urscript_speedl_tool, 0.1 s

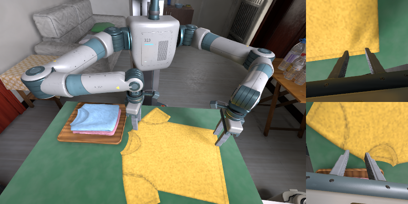R -53 559 427, 1 100 0, -18 0 -98, 48. L 333 560 355, 0 100 0, 18 0 98, 50. Camera 1372, 3 69 72, 100 -5 0

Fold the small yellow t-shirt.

speedl(in_tool([0.014, 0.002, 0.039, 0.03, -0.05, 0.00]), a=5) # right
rq_move(160) # right
speedl(in_tool([0.000, 0.000, 0.036, 0.00, 0.00, 0.00]), a=5) # left
rq_move(155) # left
